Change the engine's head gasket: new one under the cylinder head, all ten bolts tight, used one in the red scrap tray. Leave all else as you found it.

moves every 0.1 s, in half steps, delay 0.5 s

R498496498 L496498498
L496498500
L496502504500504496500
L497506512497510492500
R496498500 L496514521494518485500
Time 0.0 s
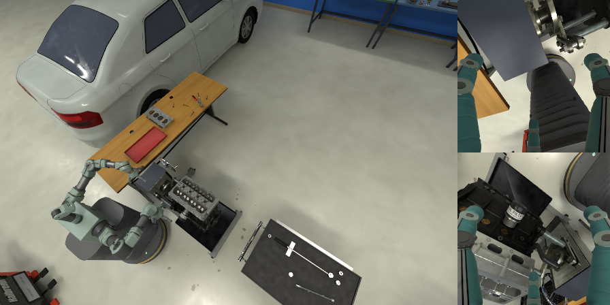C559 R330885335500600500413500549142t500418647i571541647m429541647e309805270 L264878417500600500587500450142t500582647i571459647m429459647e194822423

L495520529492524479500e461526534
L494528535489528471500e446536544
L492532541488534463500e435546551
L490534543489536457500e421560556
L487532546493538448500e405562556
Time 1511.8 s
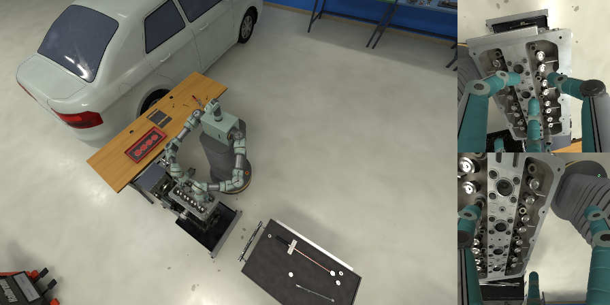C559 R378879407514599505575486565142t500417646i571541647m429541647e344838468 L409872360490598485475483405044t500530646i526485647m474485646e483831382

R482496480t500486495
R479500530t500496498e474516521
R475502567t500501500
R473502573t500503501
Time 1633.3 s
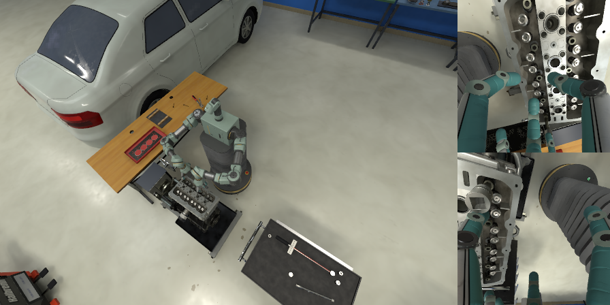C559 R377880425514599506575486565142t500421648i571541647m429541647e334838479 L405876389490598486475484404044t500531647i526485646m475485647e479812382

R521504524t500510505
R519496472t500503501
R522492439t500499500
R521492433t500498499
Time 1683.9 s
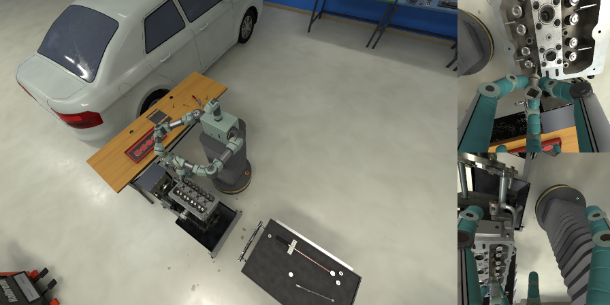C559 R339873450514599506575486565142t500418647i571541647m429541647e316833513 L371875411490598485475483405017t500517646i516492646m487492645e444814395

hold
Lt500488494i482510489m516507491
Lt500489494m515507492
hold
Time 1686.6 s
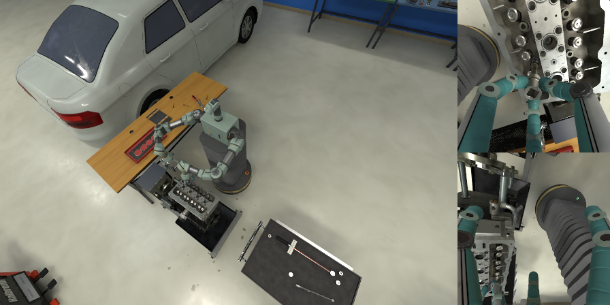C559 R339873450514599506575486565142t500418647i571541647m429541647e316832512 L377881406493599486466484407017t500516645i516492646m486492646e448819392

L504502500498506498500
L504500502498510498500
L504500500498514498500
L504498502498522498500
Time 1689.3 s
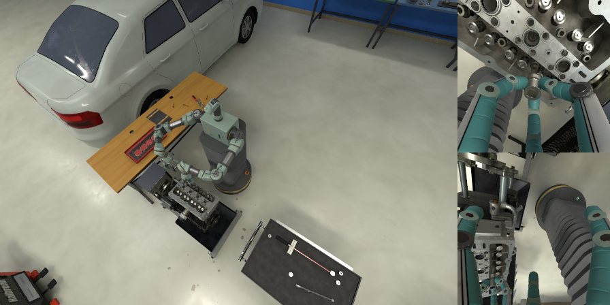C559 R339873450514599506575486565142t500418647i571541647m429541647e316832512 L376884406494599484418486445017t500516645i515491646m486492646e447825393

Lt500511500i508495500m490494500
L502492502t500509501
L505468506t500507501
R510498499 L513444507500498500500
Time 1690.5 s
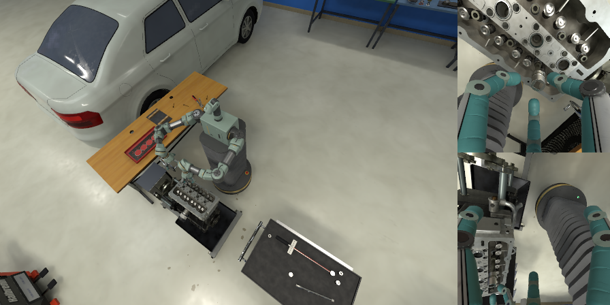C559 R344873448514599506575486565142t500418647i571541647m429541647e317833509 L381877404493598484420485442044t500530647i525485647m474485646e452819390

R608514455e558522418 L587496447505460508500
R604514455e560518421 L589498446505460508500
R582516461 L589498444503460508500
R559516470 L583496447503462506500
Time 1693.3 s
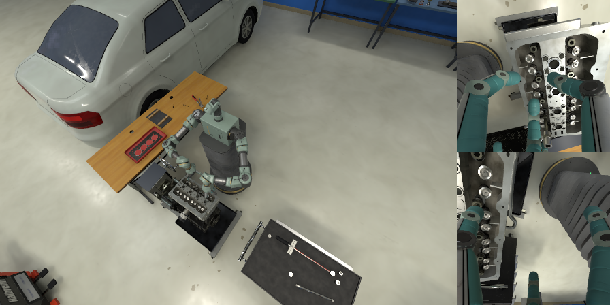C559 R390882426514599505575486565142t500419648i571541647m429541647e338839475 L422876377490598486475484404044t500530647i526485647m474485646e499819381

R494490446t500494498
R474488459
R465492492t500499500
R471496527t500501500
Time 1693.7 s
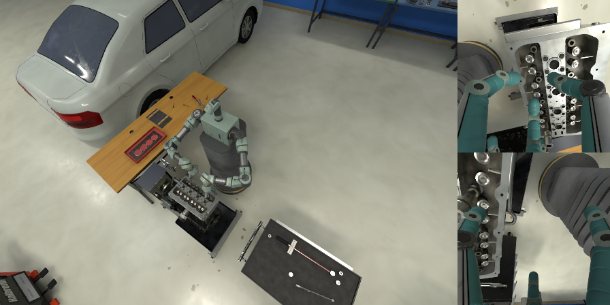C559 R395882421514599506575485564142t500423648i571541647m429541647e343839470 L422876377490598486475484404044t500530647i526485647m474485646e498819381

R477502551
R480504556
R480504556
R484504558t500505503
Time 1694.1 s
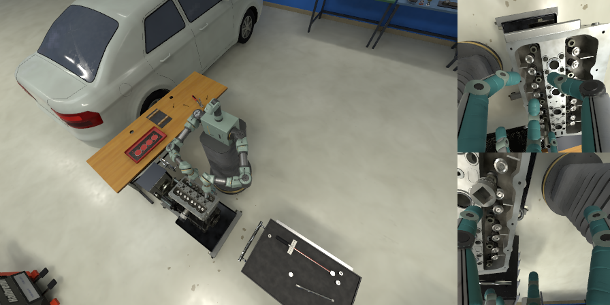C559 R394880410514599506575485565142t500417646i571541647m429541647e348838465 L422877377490599486475484404044t500530647i526485647m474485646e498819381

R504506560t500508504
R526506554t500508503e492518515
R530506537t500502500e500516504
Rt500499499
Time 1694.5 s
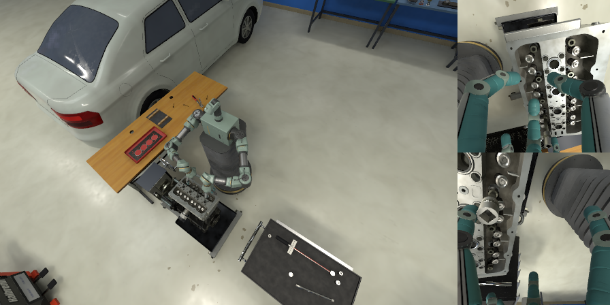C559 R390881416513599505575486565142t500413645i571541647m429541647e343838469 L422876377490598486475484404044t500530647i526485647m474485646e498819381

hold
hold
hold
hold
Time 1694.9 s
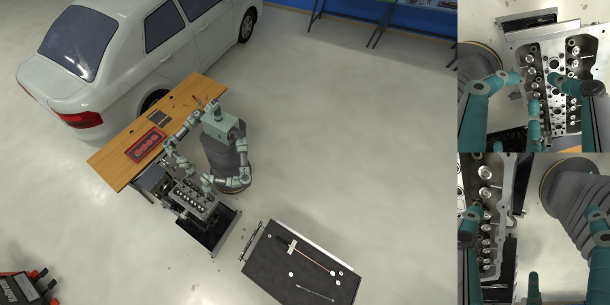C559 R390882426514599505575486565142t500419648i571541647m429541647e338839475 L422876377490598486475484404044t500530647i526485647m474485646e499819381

hold
R498496504 L498496504
R496498504 L496498504
R496498504
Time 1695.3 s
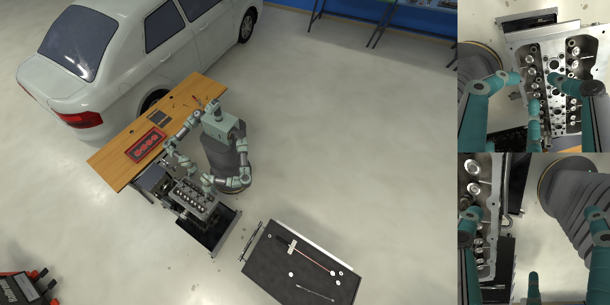C559 R392883428514599506575486565142t500418647i571541647m429541647e338840475 L422876377490598486475484404044t500530647i526485647m474485646e498819381

hold
L498496504
hold
hold
R501494476
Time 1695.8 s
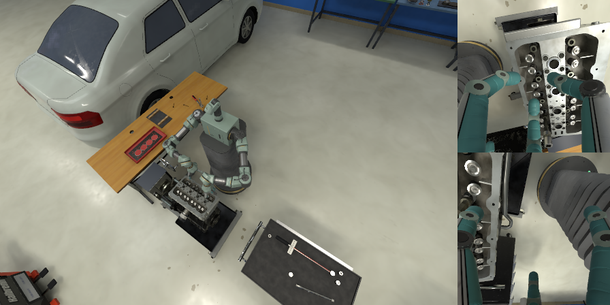C559 R392883428514599506575486565142t500418647i571541647m429541647e338840475 L422876377490598486475484404044t500530647i526485647m474485646e498819381

R505490449
R513488432
R517488436
R511488434
R497490434t500488496
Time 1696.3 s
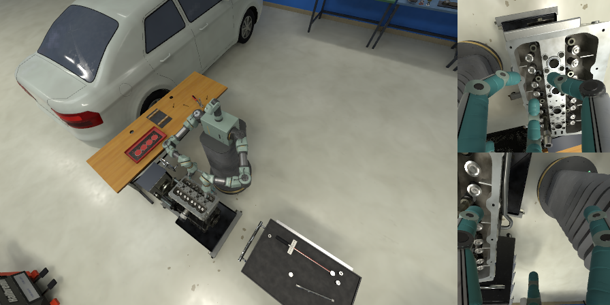C559 R392883427514599506575486565142t500418647i571541647m429541647e338840475 L422876377490598486475484404044t500530647i526485647m474485646e498819381

R483496476t500487496
R481502528t500495499
R475502565t500501500e458514541
R475502573e458520545
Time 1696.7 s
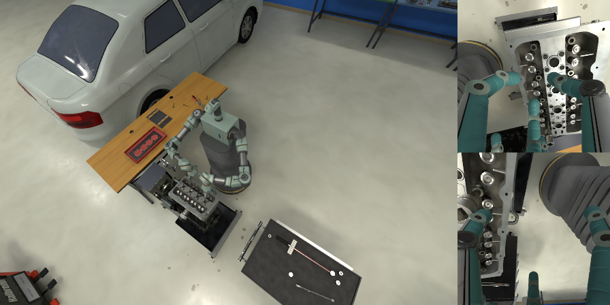C559 R395881418514599506575485564141t500428650i571541647m429541647e343839469 L422876378490598486475484404044t500530647i526485647m474485646e498819381

R490504573t500505502e464516540
R507508568t500510504 L502498504
R519504524t500509504
R519496474t500503501
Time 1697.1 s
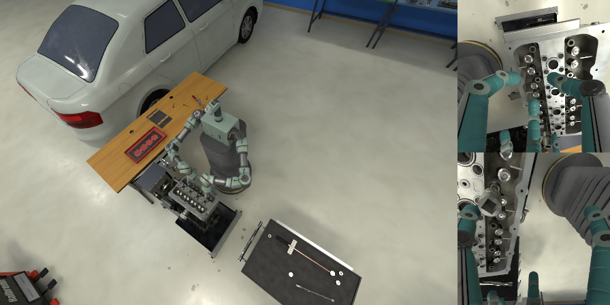C559 R392881414514599506575485564142t500415646i571541647m429541647e346838466 L422877376490599486475484404044t500530647i526485647m474485646e498819381

R522492439t500499500
R521492435t500498499
R511490434
R493488436t500487495
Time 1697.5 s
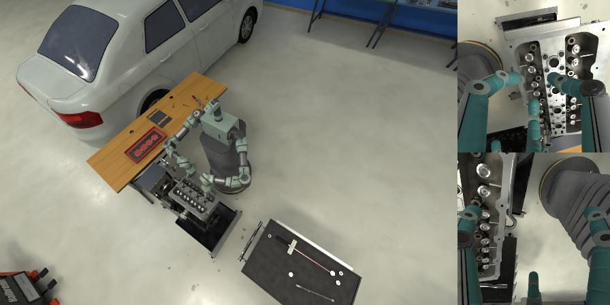C559 R391882426514599505575486565142t500419647i571541647m429541647e338840474 L422876378490598486475484404044t500530647i526485647m474485646e498819381

R482494478t500486495
R479500528t500495498
R477504565t500501501e460518540
R475502571
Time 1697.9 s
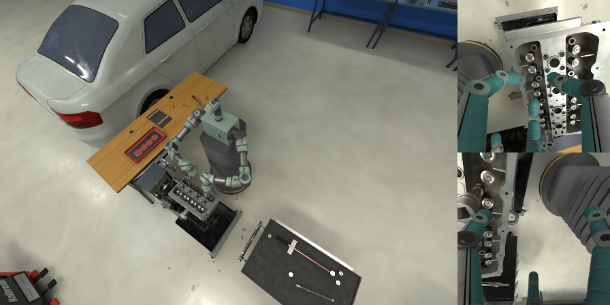C559 R395881416514599506575485564142t500427650i571541647m429541647e345839467 L422876378490598486475484404044t500530647i526485647m474485646e498819381

R489504571t500506503
R507508568t500511505
R521504526t500510504
R519496474t500502501
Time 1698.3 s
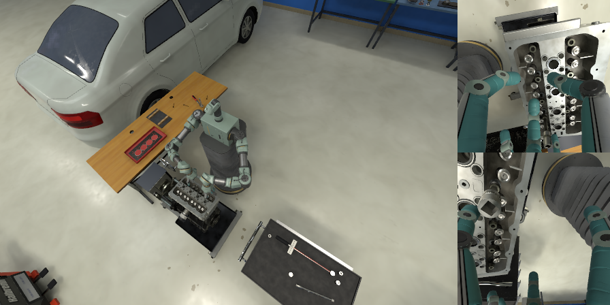C559 R391881416514599506575486565142t500413644i571541647m429541647e343838469 L421877377490599486475484404044t500530647i526485647m474485646e498819381

R520490440t500499499
R521490435
R511490434t500495498
R495490436t500488496
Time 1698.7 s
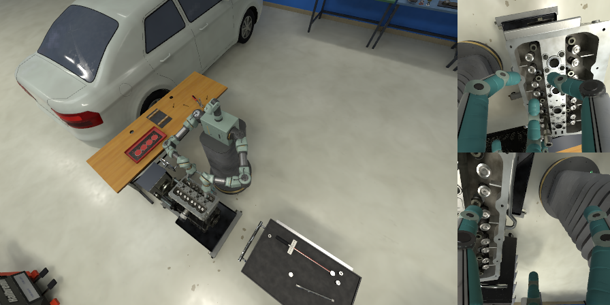C559 R390882426514599505575486565142t500419647i571541647m429541647e339840474 L422876377490598486475484404044t500530647i526485647m474485646e498819381

R482494478t500488496
R481500530t500497499e480512520
R475502565t500501500
R475504571
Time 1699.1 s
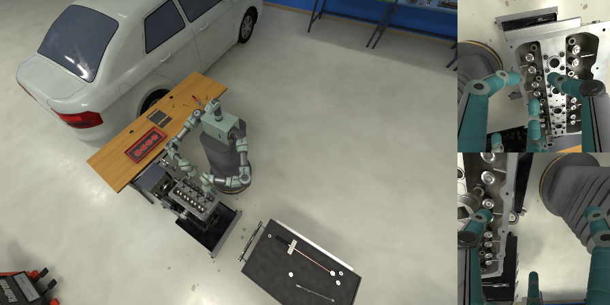C559 R395881418514599506575485564141t500428650i571541647m429541647e343839469 L422876378490598486475484404044t500530647i526485647m474485646e498819381

R487506572t500505502
R509508569t500510504
R521504526t500509504
R519496474t500503501
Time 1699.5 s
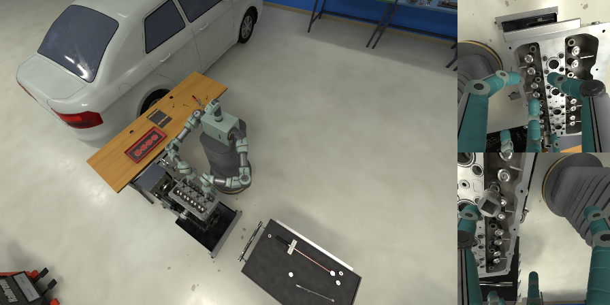C559 R392881414514599506575486565142t500416646i571541647m429541647e346838467 L422877377490599486475484404044t500530647i526485647m474485646e498819381

R520492440t500499500
R521490435t500498499
R513488434t500493498e548498457
R495490436t500486495
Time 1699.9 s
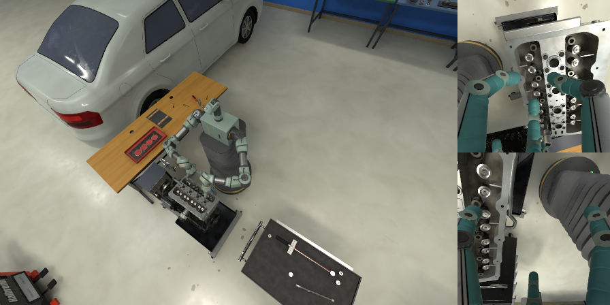C559 R391882426514599505575486565142t500419647i571541647m429541647e338840475 L422876378490598486475484404044t500530647i526485647m474485646e498819381

R481494476t500486495
R479500528t500496498
R474502563t500501501
R475504573t500503501
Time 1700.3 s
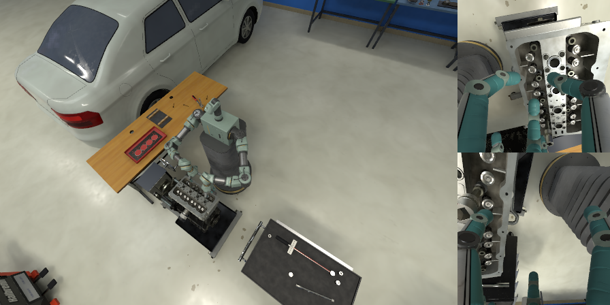C559 R395882418514599506575485564141t500429650i571541647m429541647e343839469 L422876378490598486475484404044t500530647i526485647m474485646e498819381

R490506573t500505502
R509508569t500510504
R521504524t500509504
R519496474t500502501e529508473
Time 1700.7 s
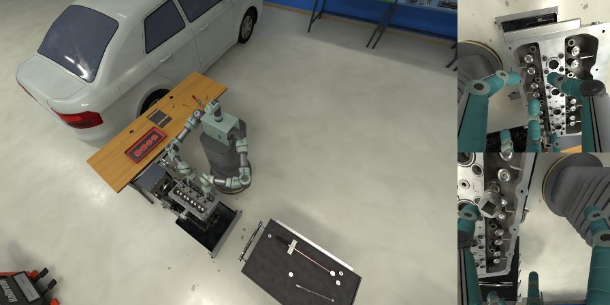C559 R392881414514599506575486565142t500415646i571541647m429541647e346839466 L422877377490599486475484404044t500530647i526485647m474485646e498819381

R520492440t500499500e546502455
R521490435t500498499
R511490434
R495490436t500488496
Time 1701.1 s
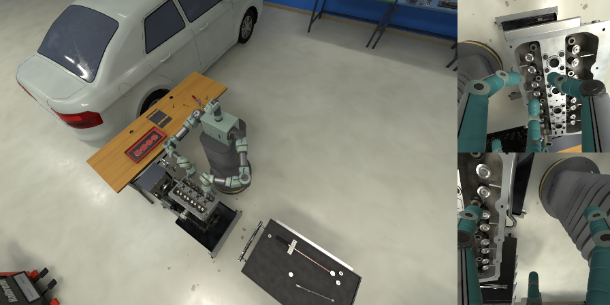C559 R391883426514599505575486565142t500419647i571541647m429541647e338840475 L422876378490598486475484404044t500530647i526485647m474485646e498819381

R482494478t500488495
R481500530t500497499
R475502565t500501500
R477504573t500503501
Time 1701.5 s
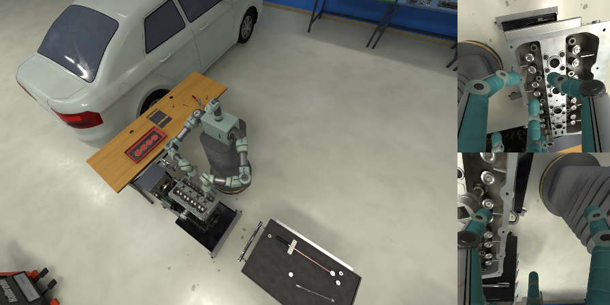C559 R395881416514599506575485564142t500426650i571541647m429541647e346839467 L422876378490598486475484404044t500530647i526485647m474485646e498819381

R489506571
R508508574t500510504e473516533
R514506553t500510504
Rt500503501
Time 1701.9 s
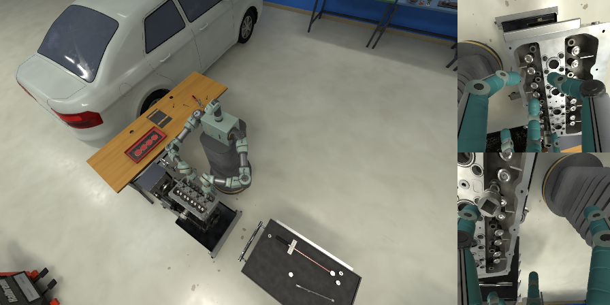C559 R391882416513599506575486565142t500413645i571541647m429541647e344839469 L422877377490599486475484404044t500530647i526485647m474485646e498819381

Rt500499500
hold
hold
R506494477
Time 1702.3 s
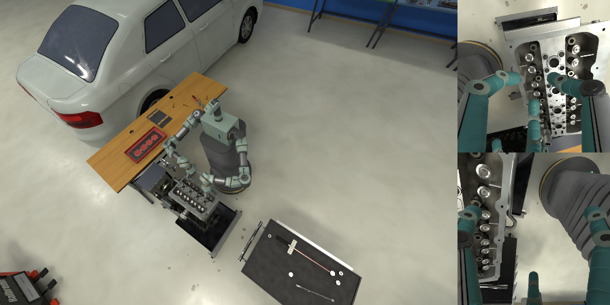C559 R390883426514599505575486565142t500418646i571541647m429541647e338840474 L422876377490598486475484404044t500530647i526485647m474485646e498819381

R511490451
R519488434
R521488435
R513488432
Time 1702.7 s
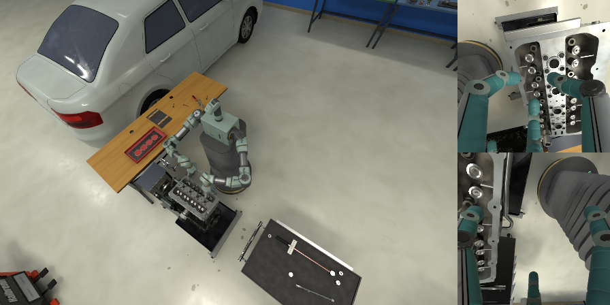C559 R391883427514599506575486565142t500418647i571541647m429541647e338841475 L422877377490599486475484404044t500530647i526485647m474485646e498819381

R495490434t500487495
R481496476t500486495
R479500528t500495498
R475502565t500501500e458514541
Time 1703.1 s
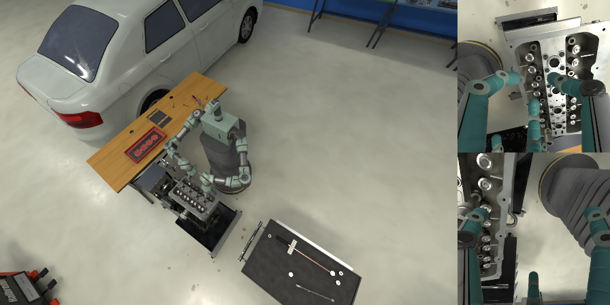C559 R394882420515599507576485564141t500429650i571541647m429541647e343840469 L422876378490598486475484404044t500530647i526485647m474485646e498819381

R477502573t500503501e458520545
R490506573e466520540
R509508567t500509504
R519504524t500509504
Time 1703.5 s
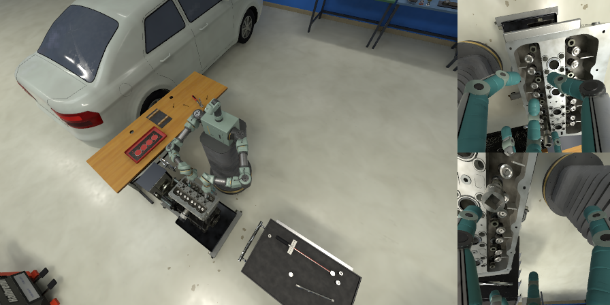C559 R393881411514599507575485565142t500416646i571541647m429541647e348838465 L422877376490599486476484404044t500530647i526485647m474485646e498819381

R519496474t500502501
R520492440t500499500
R519490436t500498499
R511488434
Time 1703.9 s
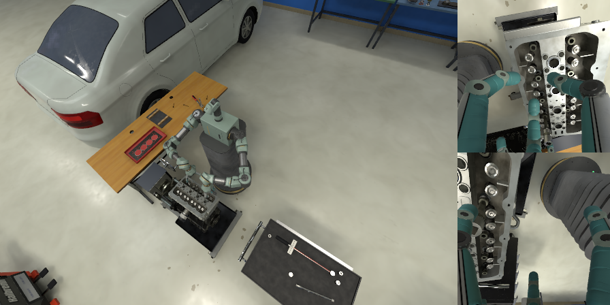C559 R390883425514599505575486565142t500417646i571541647m429541647e339841474 L422876377490598486475484404044t500530647i526485647m474485646e498819381

R496490438t500488496
R484496478t500488496
R481500528t500496499
R474502563t500501500
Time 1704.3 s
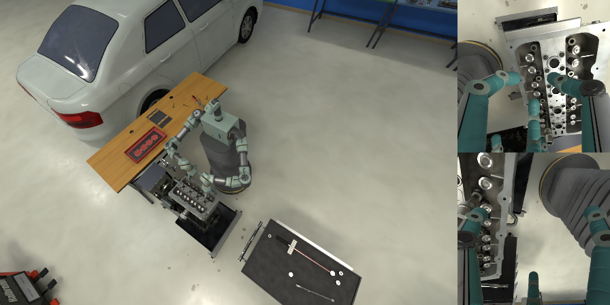C559 R393882420514599506575485564142t500426650i571541647m429541647e342840471 L422876377490598486475484404044t500530647i526485647m474485646e498819381

R475504571
R490508573t500505502e464516540
R507510570t500510504e477522531
R519502526t500510504e502514502
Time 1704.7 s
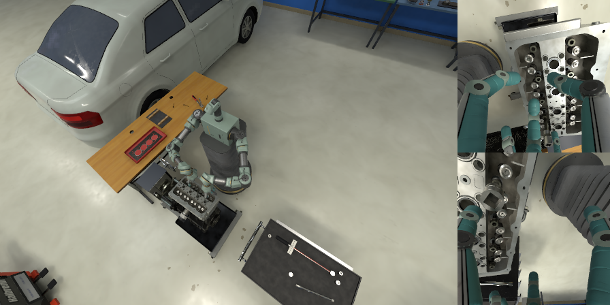C559 R393881412514599507575485565142t500416646i571541647m429541647e348839465 L422877377490599486476484404044t500530647i526485647m474485646e498819381

R519494474t500503501
R522490439t500499500
R521492435
R511490434t500493498
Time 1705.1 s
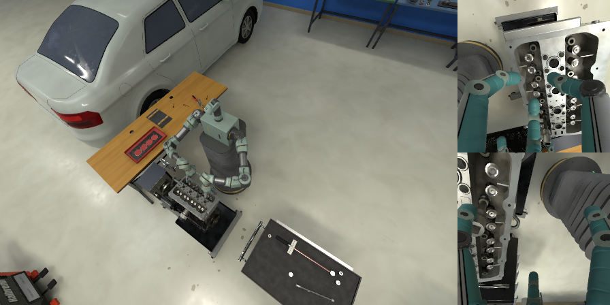C559 R389883423514599505575486565142t500414645i571541647m429541647e340840473 L421876377490598486475484404044t500530647i526485647m474485646e498819381

R495490436t500487495
R482494478t500486495
R479500528t500495498
R475502565t500501500
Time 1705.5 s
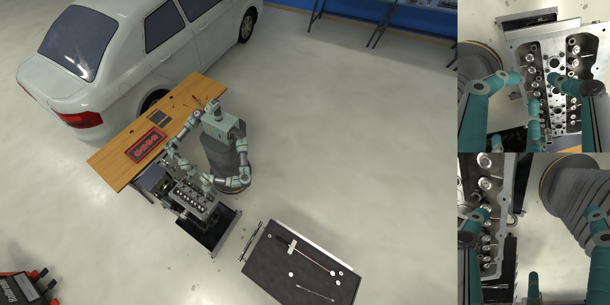C559 R393882420514599506575485564142t500428650i571541647m429541647e342841471 L422876377490598486475484404044t500530647i526485647m474485646e498819381

R477504571
R491506571t500506502
R509508567t500510504e477520531
R519504526t500509504e500512504
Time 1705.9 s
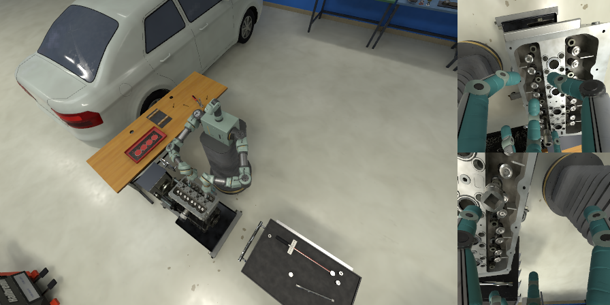C559 R393882413514599506575485565142t500414646i571541647m429541647e346839467 L422877377490599486475484404044t500530647i526485647m474485646e498819381

R517496474t500502501e528506475
R518492440t500499500
R519490434
R511488434t500494498
